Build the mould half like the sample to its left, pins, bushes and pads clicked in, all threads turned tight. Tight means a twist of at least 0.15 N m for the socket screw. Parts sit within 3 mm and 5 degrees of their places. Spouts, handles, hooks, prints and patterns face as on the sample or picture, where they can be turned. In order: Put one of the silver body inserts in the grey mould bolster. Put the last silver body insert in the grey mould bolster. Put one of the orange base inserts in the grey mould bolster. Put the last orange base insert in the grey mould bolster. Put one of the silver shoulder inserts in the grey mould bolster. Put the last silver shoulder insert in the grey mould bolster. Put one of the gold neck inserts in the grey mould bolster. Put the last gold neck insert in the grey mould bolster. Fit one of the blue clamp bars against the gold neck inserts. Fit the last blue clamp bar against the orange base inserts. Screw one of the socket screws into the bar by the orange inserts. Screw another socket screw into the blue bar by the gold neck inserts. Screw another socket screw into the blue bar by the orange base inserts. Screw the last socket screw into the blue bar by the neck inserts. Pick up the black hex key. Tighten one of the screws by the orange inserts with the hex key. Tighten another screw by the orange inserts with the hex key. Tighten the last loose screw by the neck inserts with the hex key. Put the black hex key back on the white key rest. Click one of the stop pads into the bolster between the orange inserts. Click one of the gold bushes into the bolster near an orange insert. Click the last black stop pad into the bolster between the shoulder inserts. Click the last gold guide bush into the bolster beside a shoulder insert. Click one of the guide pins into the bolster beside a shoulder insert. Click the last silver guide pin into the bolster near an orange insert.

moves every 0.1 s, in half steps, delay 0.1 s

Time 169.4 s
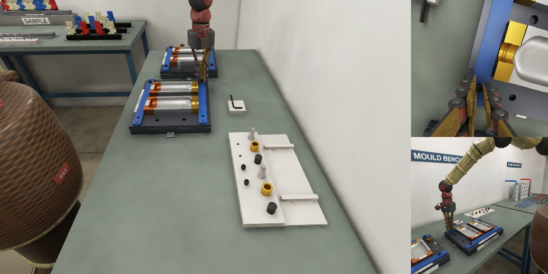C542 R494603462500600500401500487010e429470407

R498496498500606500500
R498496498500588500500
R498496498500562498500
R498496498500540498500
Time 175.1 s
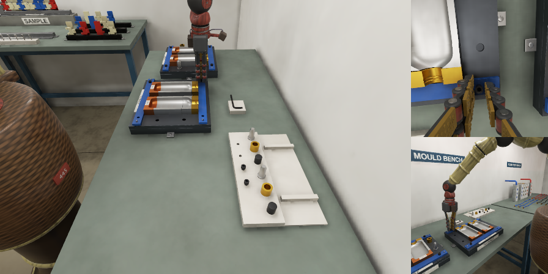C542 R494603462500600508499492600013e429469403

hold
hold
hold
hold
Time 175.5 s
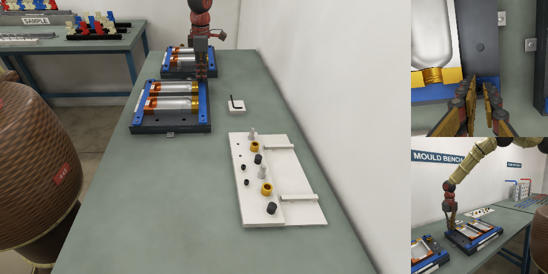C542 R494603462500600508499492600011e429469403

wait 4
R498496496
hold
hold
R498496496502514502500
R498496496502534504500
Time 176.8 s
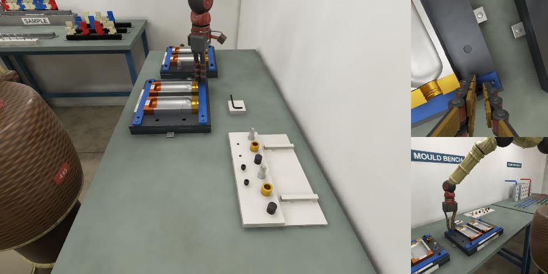C542 R494603462499600509538492592010e429469403

R498496496498622510500
R498498494500622510500
R498498494500622510500
R498498494498622510500
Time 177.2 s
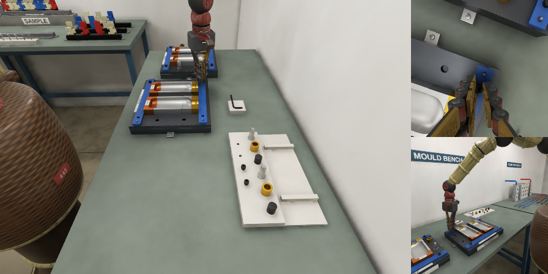C542 R494603462500600509594497533010e429468403

R498498494498624512500
R498498496498624512500
R498498496498622510500
R498498496498622510500
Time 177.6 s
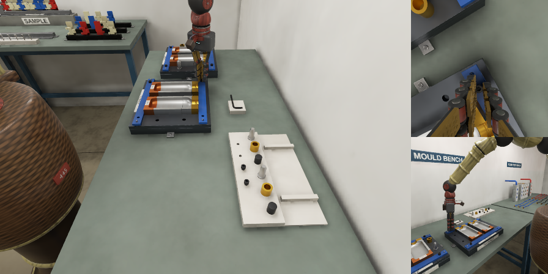C542 R494603462500600509580505441010e430468403

R498498496500622510500
R498498496500622512500
R498498496500620512500
R498498496500622510500
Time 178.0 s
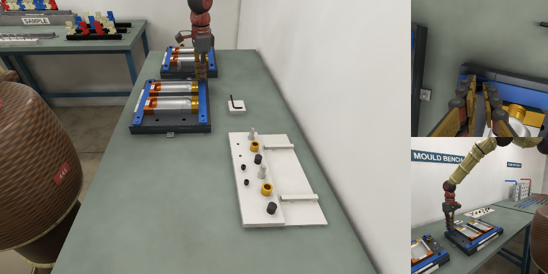C542 R494603461500600508507508401010e430468404

R498498496500622508500
R498498496500622510500
R498498496500622510500
R498498496500622510500
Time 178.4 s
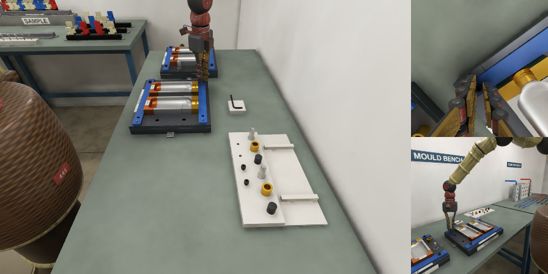C542 R494603461500600509429506430010e430468404

R498498496500620510500
R498498496500620510500
R498498496498616510500
R498498496498606510500
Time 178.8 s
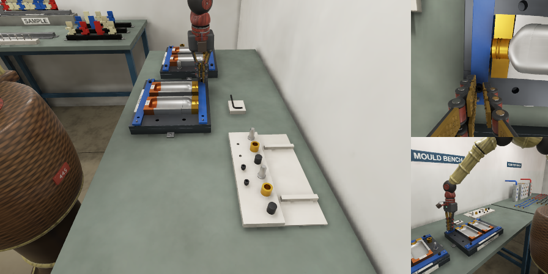C542 R494603462500600509400500507010e430468404

R498498496498580508500
R498498496500552504500
R498498496500526502500
hold
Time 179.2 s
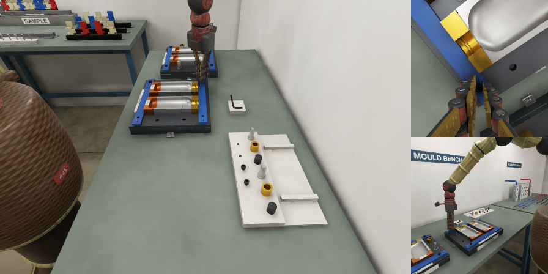C542 R494603462500600509416495554010e430467404

hold
R498498496500498500510
R498498496500498500507
hold
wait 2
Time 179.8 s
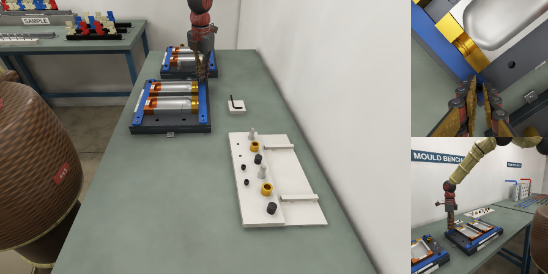C542 R494603462500600509417495556010e430468404

hold
R498496498
R498490498
R498486498
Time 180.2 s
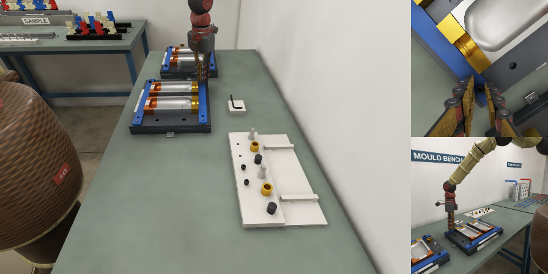C542 R494604461500600509417495555017e430468404

R498482498
R496482498500498500500
R498484498500486498500
R498488498500468498500
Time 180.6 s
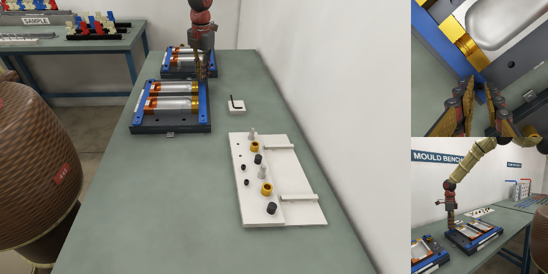C542 R494601461500600509416495554017e429466403

R498492498500438494500
R498494498502410492500
R498496498502390490500
R498496498500384490500
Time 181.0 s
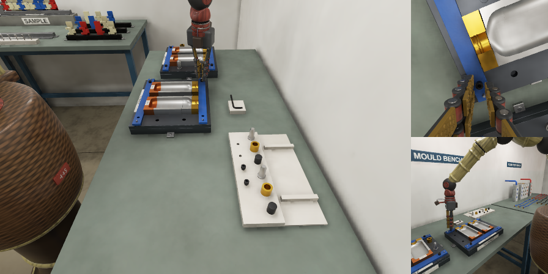C542 R494600461500600509400499508017e429466403

R498496496500380490500
R498496498500378490500
R498496496502378490500
R498496498502378490500
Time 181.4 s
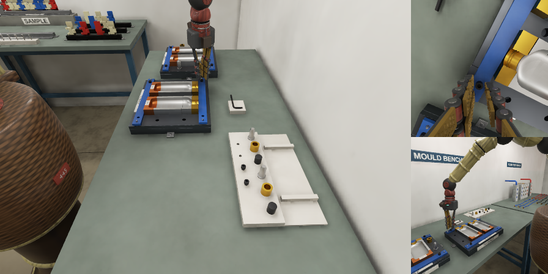C542 R494600461500600509421505439017e429466403

R498496498500380490500
R498496498500380490500
R498496498502378490500
R500494498502378490500
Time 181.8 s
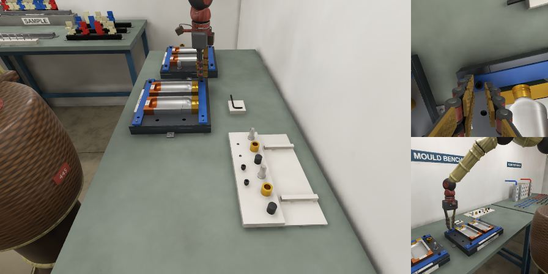C542 R494600461500600508495508400017e429466403

R500494498502378488500
R498496500500378488500
R496498500500378490500
R496496500500380490500
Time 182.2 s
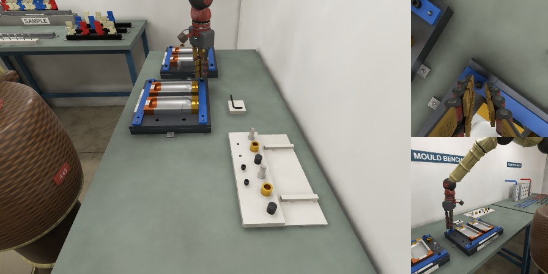C542 R494600461500600509580505440017e429467403

R498496498502380490500
R498496498502378490500
R498496498502378490500
R496496498502378488500
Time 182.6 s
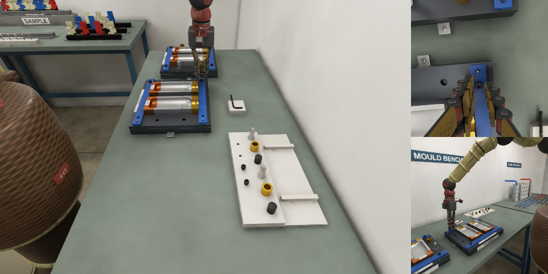C542 R494600461499600509598499521017e429467403

R496494498502380488500
R496494498500380488500
R498496498500384490500
R498500498500394492500
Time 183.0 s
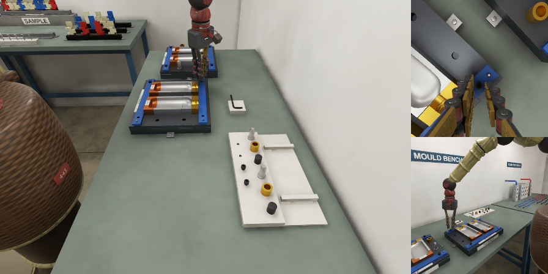C542 R494600461500600509558493581017e428467403

R498500498502420494500
R496500498502448496500
R496502498500476496500
R498506498500492498500
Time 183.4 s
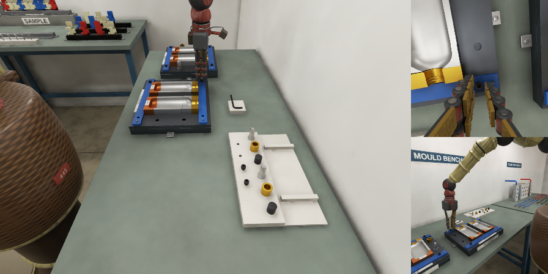C542 R494601462499600509502491600017e429467403

R498508498
R498508498
hold
R496498498500500500483
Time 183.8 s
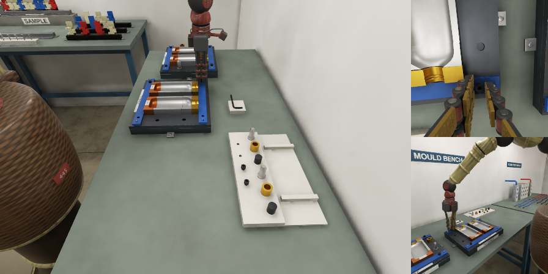C542 R494603462500600509499491600017e429469403

hold
hold
hold
hold
hold
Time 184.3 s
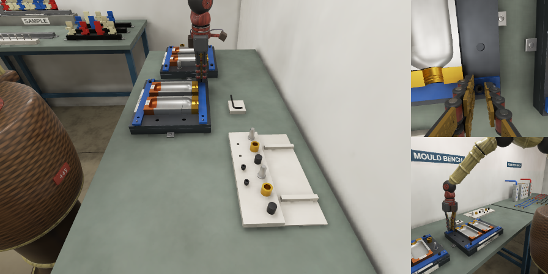C542 R494603462500600509499491600012e429469403

hold
hold
hold
hold
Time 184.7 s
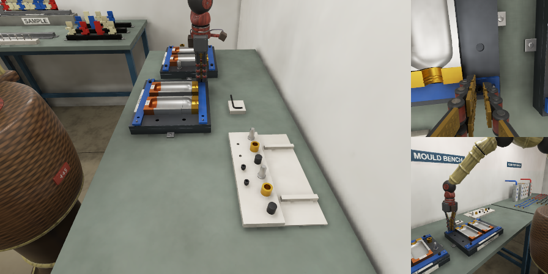C542 R494603462500600509499491600011e429469403

hold
hold
R498496496500516500500
R498496496500534502500
R500498496500564506500
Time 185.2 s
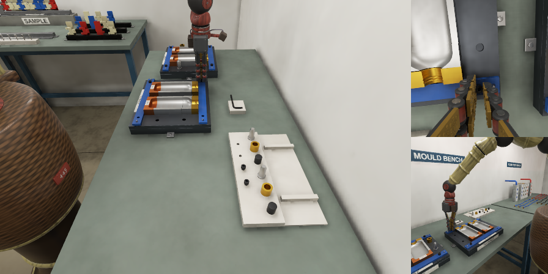C542 R494603462500600509506491599010e429469403

R500498496500590508500
R500498496500610510500
R500498496498618510500
R498498494498622510500
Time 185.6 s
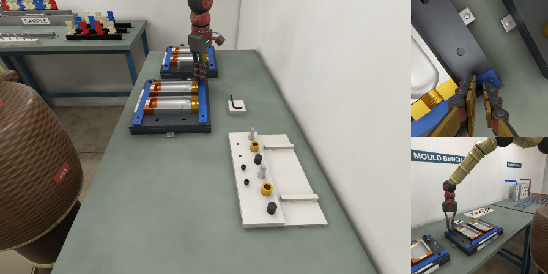C542 R494603462500600509564493576010e429469403

R498498494498622510500
R498498494500622510500
R498498494500622512500
R498498496498622512500
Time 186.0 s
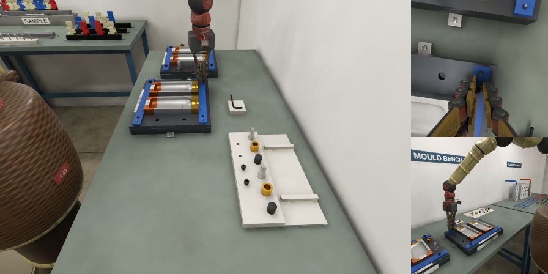C542 R494603462500600509600500502010e429468403

R498498496498624512500
R498498496498624510500
R498498496500622510500
R498498496500622512500
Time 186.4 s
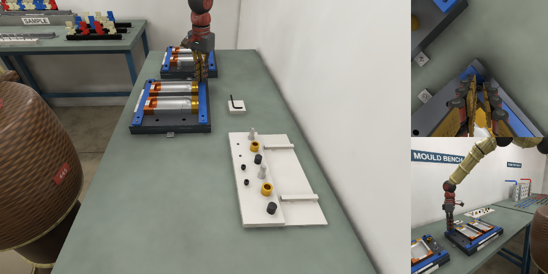C542 R494603461500600509566506425010e430468403

R498498496500622512500
R498498496500622510500
R498498496500620510500
R498498496500622510500
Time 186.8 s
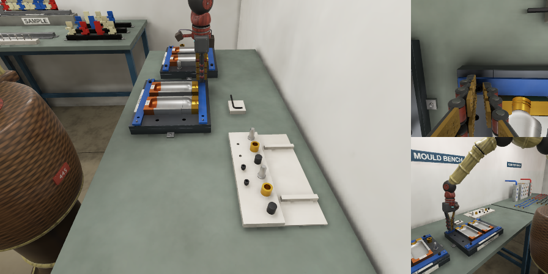C542 R494604461500600509486509401010e430468403

R498498498500622510500
R498498498498622510500
R498498498498620510500
R498498496500622510500
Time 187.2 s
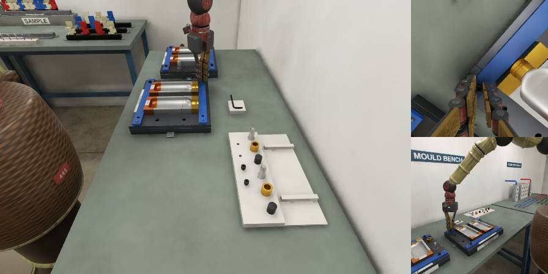C542 R494604461500600509416504446010e430468404

R498498496500620510500
R498498496500616510500
R498498496498606510500
R498498496498580506500
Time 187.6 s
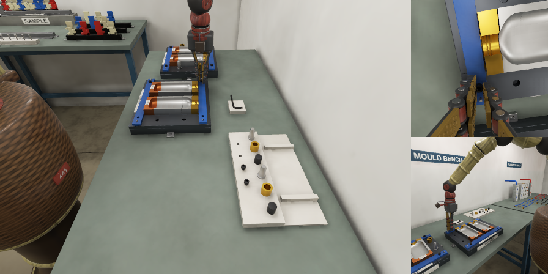C542 R494604462500600509403498526010e430468404

R498498496500552504500
R498498496500526502500
hold
hold
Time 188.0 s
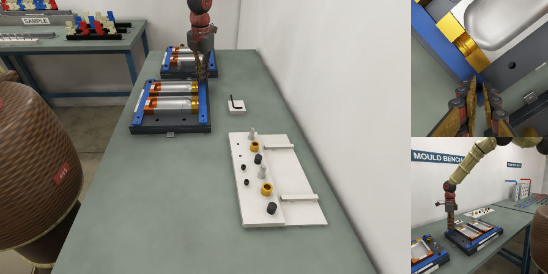C542 R494604462500600509417495556010e430468404

hold
R498498496500498500510
R498498496500498500507
hold
hold
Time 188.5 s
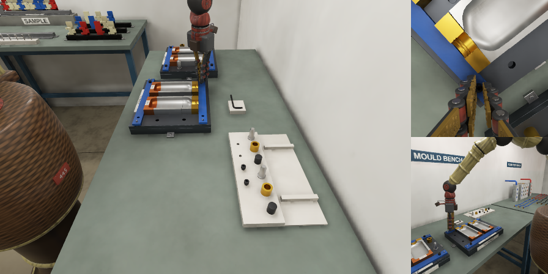C542 R494604462500600509417495556013e430468404

hold
hold
hold
hold
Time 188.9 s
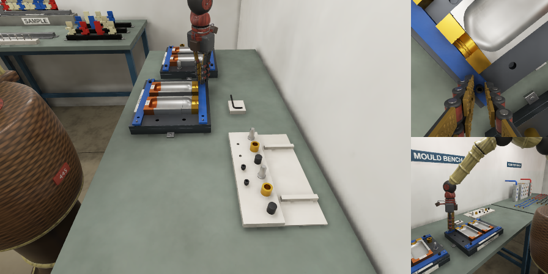C542 R494604461500600509417495555017e430468404

R498484498
R498472496500498500507
R500456494500494500500
R502454486500484500500
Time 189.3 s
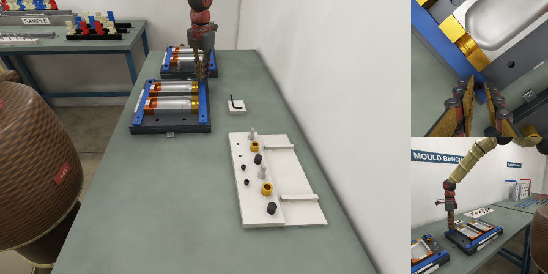C542 R494600461500600508416495554017e429465403

R506464470500464496500
R510484452500444496500
R516494436500422494500
R522496426500406494500
